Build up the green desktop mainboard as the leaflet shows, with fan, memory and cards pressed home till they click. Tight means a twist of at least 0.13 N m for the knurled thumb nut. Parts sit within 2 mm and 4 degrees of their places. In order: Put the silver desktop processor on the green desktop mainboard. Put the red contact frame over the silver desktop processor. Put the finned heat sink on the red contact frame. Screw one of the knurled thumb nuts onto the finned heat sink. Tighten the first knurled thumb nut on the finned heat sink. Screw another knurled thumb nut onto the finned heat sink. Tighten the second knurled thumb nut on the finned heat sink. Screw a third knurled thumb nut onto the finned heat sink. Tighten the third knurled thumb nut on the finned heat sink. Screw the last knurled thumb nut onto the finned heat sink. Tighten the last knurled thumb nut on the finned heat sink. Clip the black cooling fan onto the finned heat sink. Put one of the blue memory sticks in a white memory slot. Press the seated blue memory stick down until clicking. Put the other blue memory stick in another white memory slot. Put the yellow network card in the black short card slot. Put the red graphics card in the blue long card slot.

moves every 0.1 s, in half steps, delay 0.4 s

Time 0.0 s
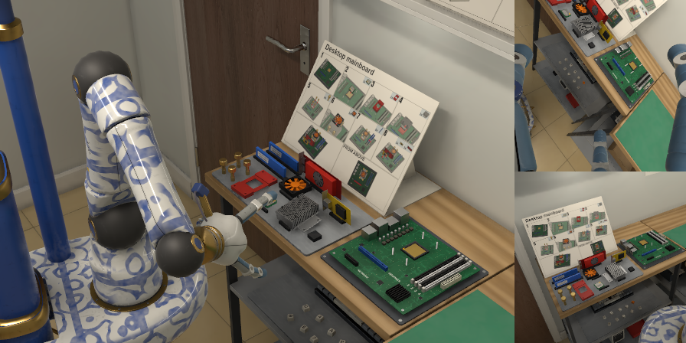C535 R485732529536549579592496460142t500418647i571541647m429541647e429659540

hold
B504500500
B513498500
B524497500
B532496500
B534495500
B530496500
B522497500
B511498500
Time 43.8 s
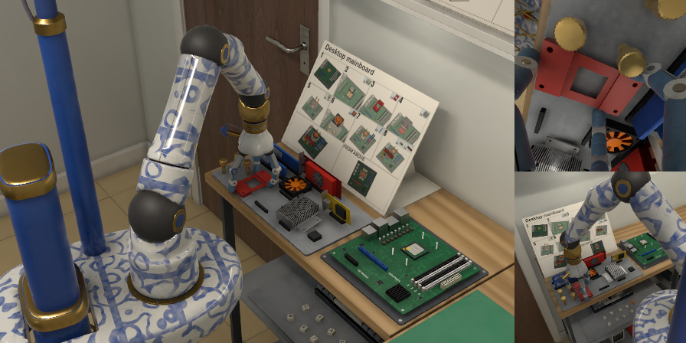C535 R489798663500600500587500550086t500427647i536520649m467517649e467680607

Rt500508504i485491497
hold
hold
hold
hold
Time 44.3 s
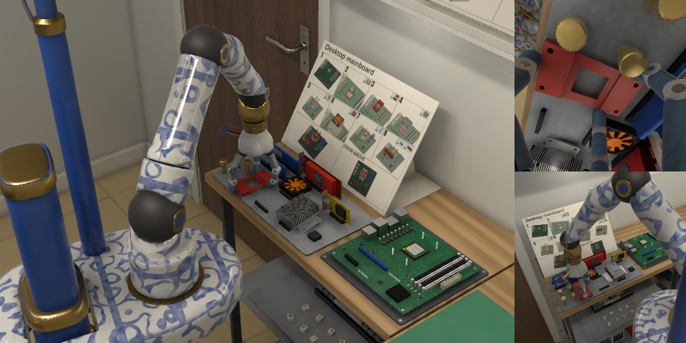C535 R489798663500600500587500550085t500428646i536521649m467517649e467680607

hold
hold
R499500497
R499496497
R500490500500498500500
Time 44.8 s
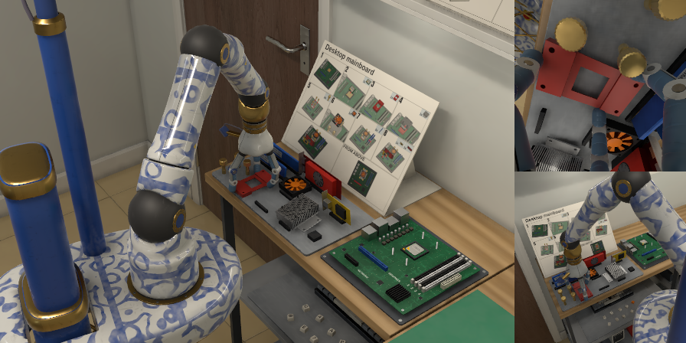C535 R489798663500600500587500550085t500428647i536521649m467517649e467680607

R500484500
R500482500
R500484500
hold
hold
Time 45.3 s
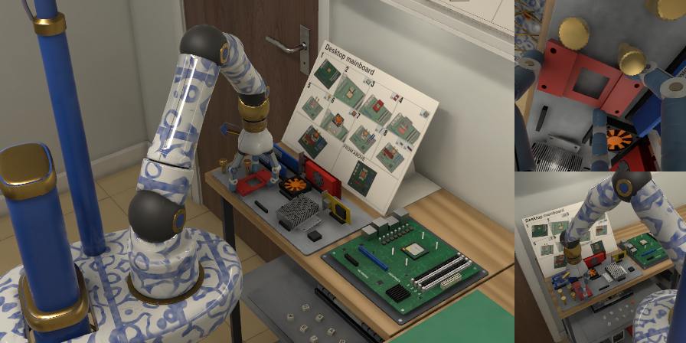C535 R489797663500600500586500551083t500429648i535516649m466519649e467679607

hold
R503486497
R507472494
R514464489
R520460485
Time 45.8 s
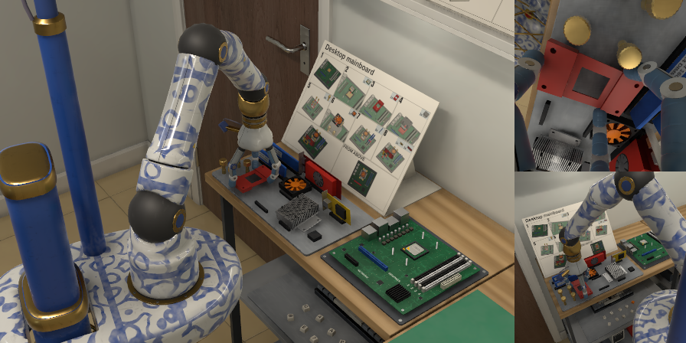C535 R489794663500600500586500551083t500429648i535516649m466519649e466678605

R531458475
R544460465
R556466457
R566472451
R569480443499502502500
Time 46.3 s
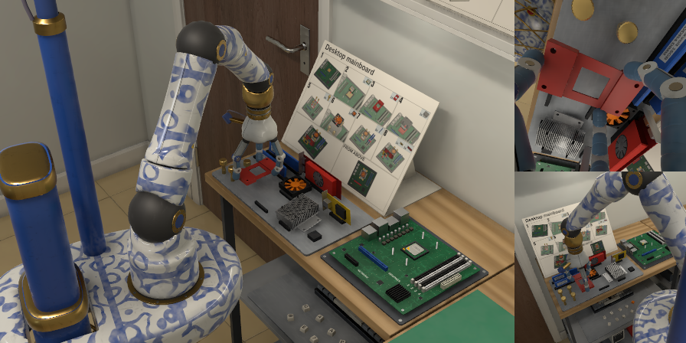C535 R493786660500600500586500551083t500429648i535516649m466519649e466675601

R572484442
R575488441
R575490441
R576492442
R576494442
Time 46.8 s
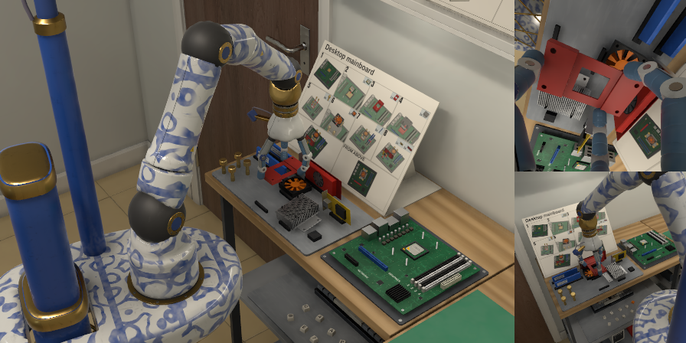C535 R510778647499600501587500550083t500429648i535516649m466519649e469671592

R575496441
R575496441501502498500
R575496440
R575498440
R575498441
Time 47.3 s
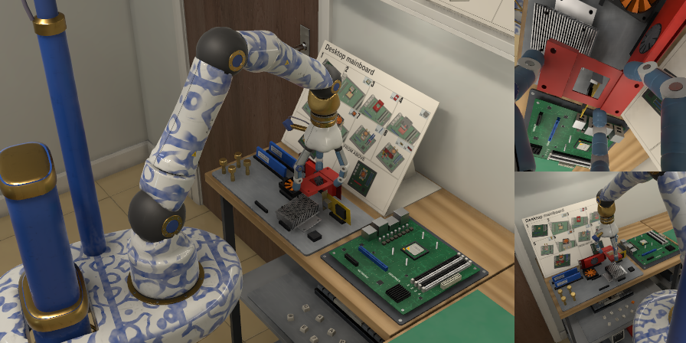C535 R530776631499600500587501550083t500429648i535516649m466519649e477671585

R574498443
R575498441500502500500
R577500440
R576500442
R575500441
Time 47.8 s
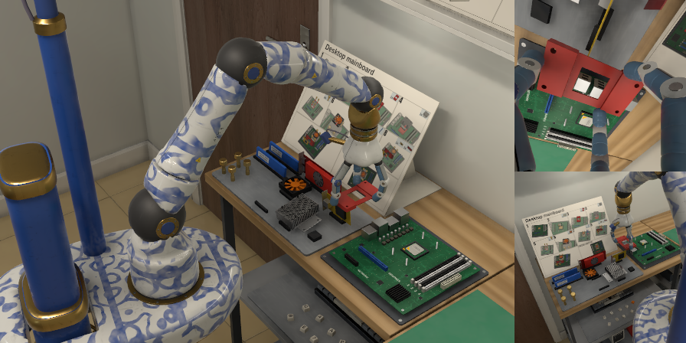C535 R551775614499600501587500549083t500429648i535516649m466519649e486675580

R572500442
R565502448
R544520465
R523540482
R509546495
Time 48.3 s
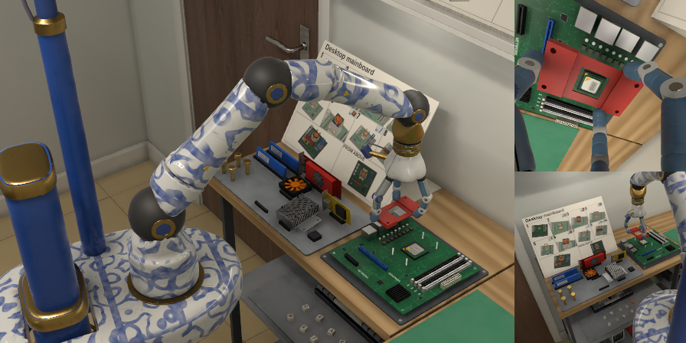C535 R571775598499600501587501549083t500429648i535516649m466519649e498683576

R500542500
R497536501
R500526500
R500514500
hold
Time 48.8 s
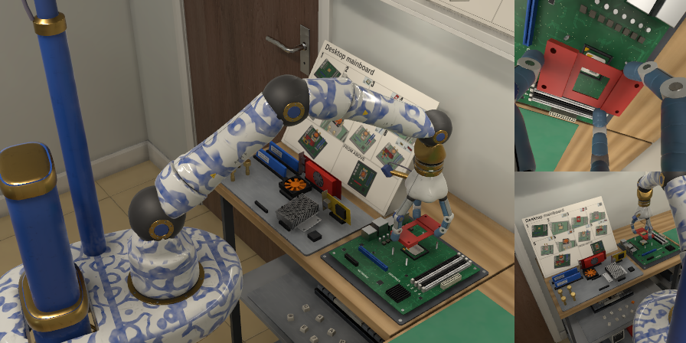C535 R580783591499600501587501549083t500429648i535516649m466519649e506691573

hold
hold
R500502500
R497506501
R497508501502500501500
R499506502
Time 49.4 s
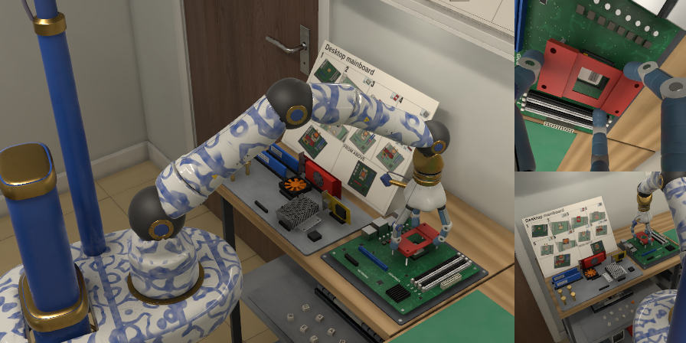C535 R580788591499600501587500549083t500429648i535516649m466519649e508693573

R500504500
R500504500
R500504500
R501504498
R501506498
